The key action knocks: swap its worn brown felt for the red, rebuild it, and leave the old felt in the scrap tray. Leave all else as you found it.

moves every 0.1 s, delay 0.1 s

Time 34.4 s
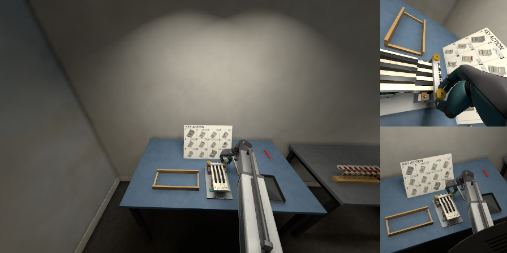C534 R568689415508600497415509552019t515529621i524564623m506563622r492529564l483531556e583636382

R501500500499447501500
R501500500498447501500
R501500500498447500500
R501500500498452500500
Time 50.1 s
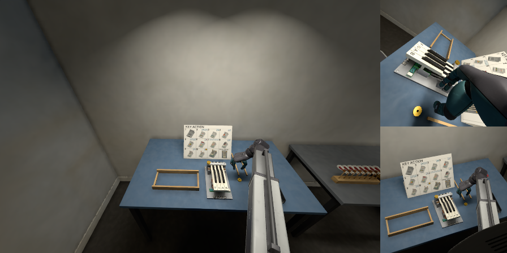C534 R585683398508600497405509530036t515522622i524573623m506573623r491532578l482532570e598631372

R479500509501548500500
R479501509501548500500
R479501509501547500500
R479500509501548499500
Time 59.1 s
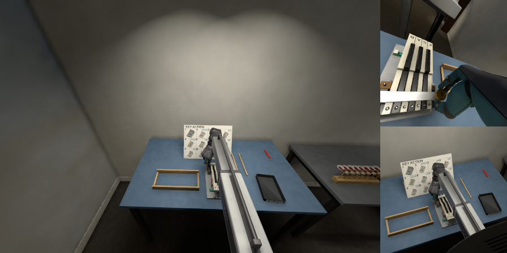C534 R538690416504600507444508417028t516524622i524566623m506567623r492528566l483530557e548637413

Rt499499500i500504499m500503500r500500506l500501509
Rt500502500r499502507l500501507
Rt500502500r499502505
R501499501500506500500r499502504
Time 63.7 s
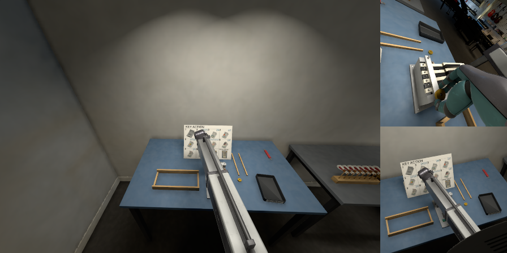C534 R538689416495600506565508424025t515526622i524568623m506565623r491531578l482532570e524636407

hold
R501500501t500508498i499498499m500496499r500500498l501500500
Rt501514496i499495499m500494498r500499496l501499496
Rm500494498l502499496
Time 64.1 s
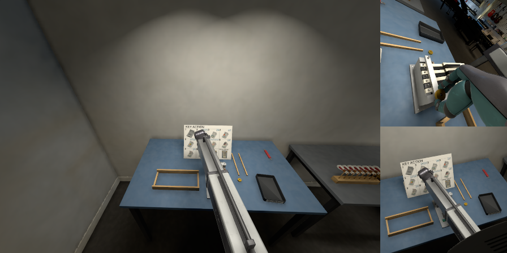C534 R538689416495600506565508424022t515527622i524563623m506565623r491531578l482532570e524636407

R501500500500495500500t501514496i499493498m500493497r500499496l502499496
R501500500500484500500t501514496i498492498m500492497r500499496l502500496
R502500501500471501500t501515495i498491498m500491497r500499496l501499496
R501500501500458501500i499492498r500499496l501499496
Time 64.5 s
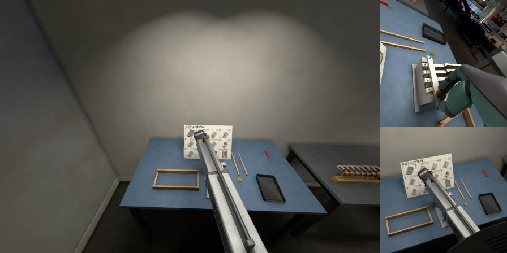C535 R538689416495600505572508431020t515529622i524563623m506564622r491530574l483531565e523636405

R501500501500451500500t501518494i499491498m500491497r500499496l500499496
R501500501501448500500t501520493i499490497m500490496r500499496
R501500501501447500500t501522492i498489497m499489496r500499496
R501500501501447500500r500499496l500501498
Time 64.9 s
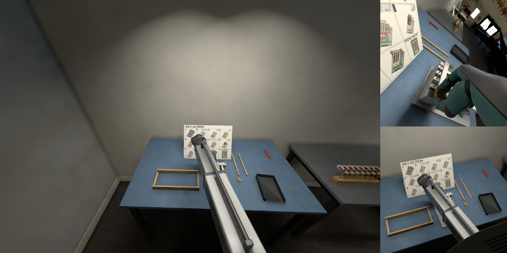C534 R537689412492600500599508491019t516529622i524562623m506564622r491529570l484530559e518636387

R501500501501447500500r500500496
R500500501501447501500m500490496r500500496
R500500501501448501500
R500500500501448501500
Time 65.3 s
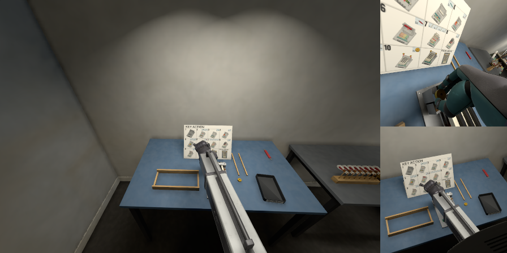C534 R536689412494600494577508563019t516529622i524563623m505563622r492528566l483531557e525636370

R501501500500447501500
R501501500500447501500
R500500500500448502500
R500500500500448502500
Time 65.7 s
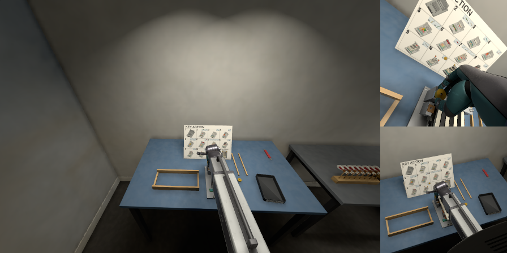C534 R538689416501600491512509599019t516529622i524563623m505563623r492528565l483531557e540636368

R500500500500447502500
R500500500500447502500
R500500500500447502500
R501500500500447502500t499521492r500501497
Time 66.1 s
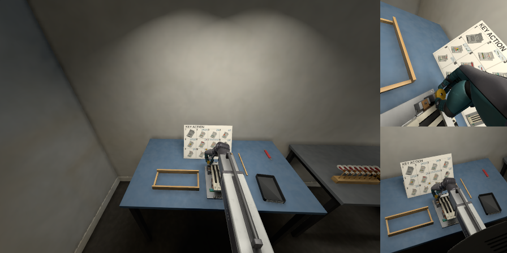C534 R538689416507600494441509580019t516529622i524563623m505563623r492528565l483531557e553636375

R501500500499447501500
R501500500499447501500
R501500500499447501500
R501500500498447501500
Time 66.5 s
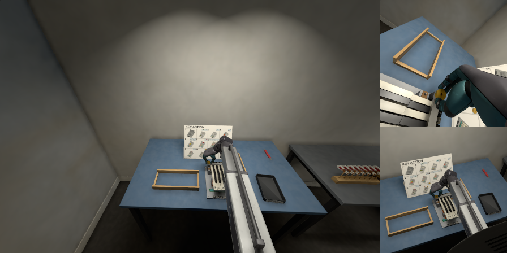C534 R537689416509600501402509516019t515529622i524563623m505564623r492529564l483531557e559636390

R501500500498447500500
R501500500499448500500
R502500500499453500500
R501500500498463500500
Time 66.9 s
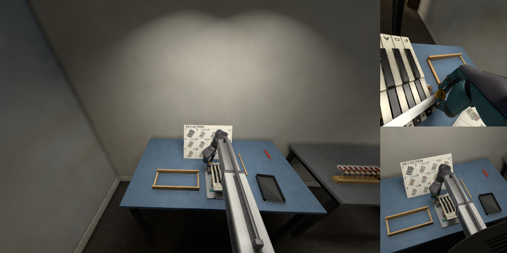C534 R538689416506600507418509444019t515530622i524563623m505564623r492529564l483531557e554636407

R501500501498476500500
hold
Rm500488495
R501500500500500499500
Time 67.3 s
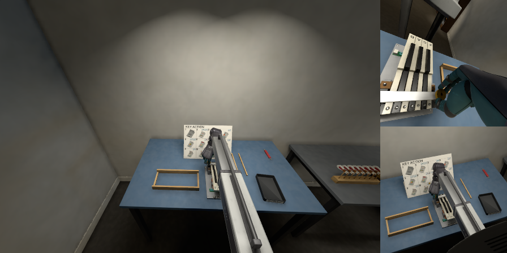C534 R538689416504600507444508417019t515530622i524563623m505564623r492529564l483531557e549636413

Rt499514495i499493498m501491496l501500500
hold
Rt500507498i500496499m500496498r500500499
R501500501t500501500i499500500m499500500r500500501l500500501
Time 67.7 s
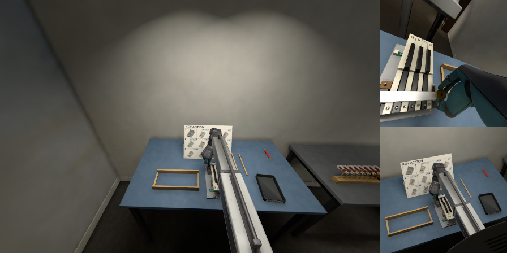C534 R538689416504600507444508417020t514529622i524563623m506564623r492529564l483531556e548636413

Rt501500500i500501500m499500500r500500501
Rm499500500r499500500
Rt500499500i500501500m500501500r500500499
hold
Rt500495500i499505500m500505500r501500500
Rt500495500i499508500m500507500r500500503l500500502
Rt500496500m501506500r500499506l500500509
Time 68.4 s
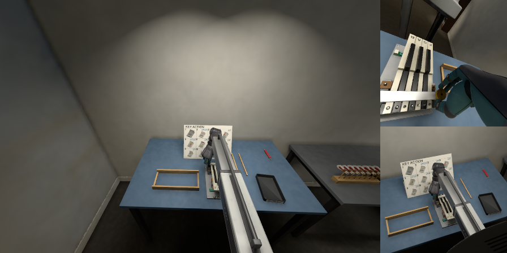C534 R538689416504600507444508417025t515526622i524566623m505567623r492529565l483531557e548636413

Rt500499500i500503500m501502500r499502509l500500506
R500500500500506500500r499502507l500501509
R500499500500516500500r499502505
R501499500500529500500l500501506
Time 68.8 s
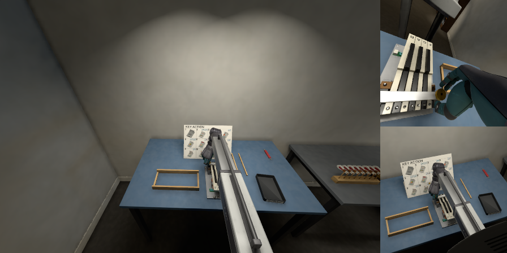C535 R538689416505600507442509419035t514523622i523572623m506573623r492530573l483531564e549636412

R501499501500542500500r500501503l500501502
R500499501500550500500l500501502
R500499501500552501500l500501502
R500500501501553501500
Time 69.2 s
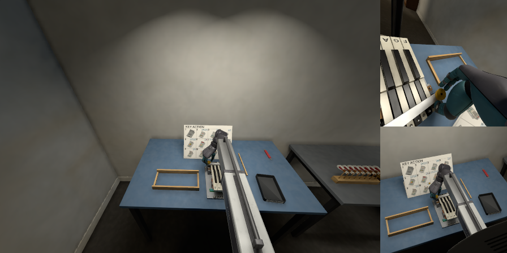C535 R538689416508600503408509461034t515523622i523572623m506572623r491531578l482532569e556636404

R501500501501553500500
R500499501501553500500l500500501
R500499501501553500500
R501500501501552500500
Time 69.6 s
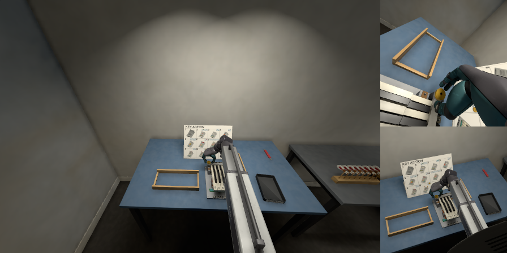C534 R538689416508600497407509536034t515523622i523572623m506572623r491532579l482532570e559636387

R501500501501553500500
R501500501501553499500
R501500500501552499500
R501500500501552499500
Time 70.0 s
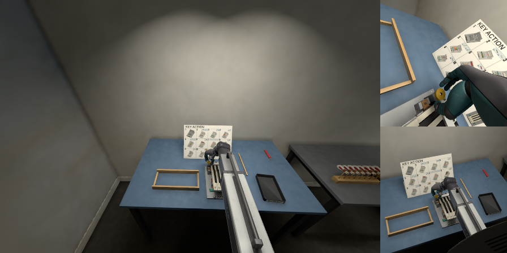C534 R538689416503600492458509590034t515523622i523572623m506572623r491532579l482532570e551635372

R501500501501552499500
R501500501500553498500
R501500500500553498500
R501499501500553498500
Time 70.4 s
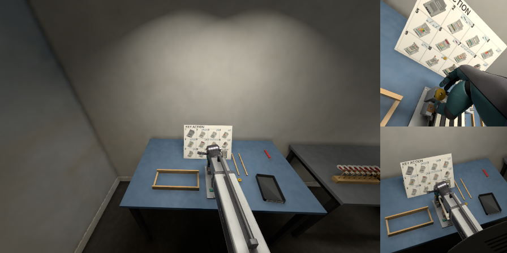C534 R538689416497600492532509594034t515523622i523572623m506572623r491532579l482532570e537635369

R501499501500553498500
R501500500500553498500
R501500500500553499500
R501499500499552499500
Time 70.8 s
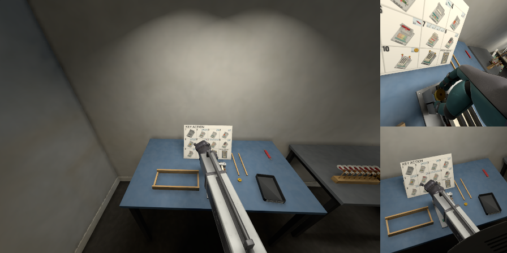C534 R538689416492600497589508545034t515523622i523572623m506572623r491532579l482532570e524636378

R501499500499553499500
R500500500499553499500
R500500500498553500500
R500500500498547500500
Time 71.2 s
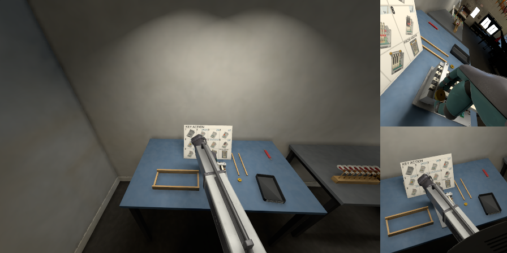C534 R537689412492600504596508472034t515523622i523572623m506572623r491532579l482532570e518636390

R501501500499537500500
R500501500499524500500
hold
hold
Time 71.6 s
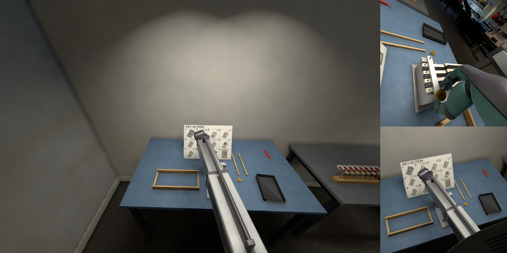C535 R538689416495600507567508426034t515523622i523572623m506572623r491532579l482532570e524636406

hold
Rt500504500i500497500m500496500
Rt500505500i500496500m500495500
Rt500505500i500496500m500495500
R501500501500501500500t500504500i500496500m500495500
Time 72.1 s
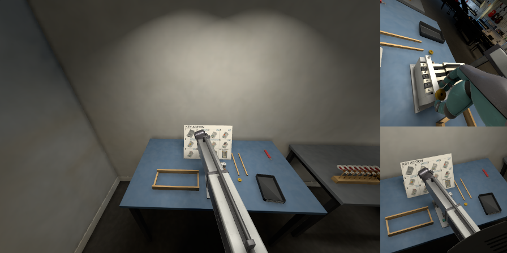C534 R538689416495600506565508425029t515526622i523570623m506569623r491532579l482532570e524636407

Rt500499500i500496500m500495500
Ri500496500m500495500
Ri500496500m500499500
R501500500t501500500i500495500
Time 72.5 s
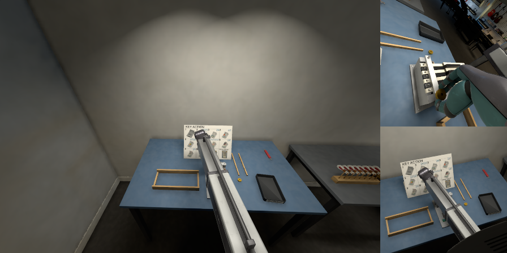C534 R538689416495600506565508424024t514526622i523565623m506565623r491532579l482532570e524636407

Rt501502500i500499500m500498499
Rt501510498i500496499m500494498r500499498l501500499
Rt502517495i499493498m500491497r500499496l501499496
Rt502517495i499491498m500491497
R501500501500494500500r500499496l502499496
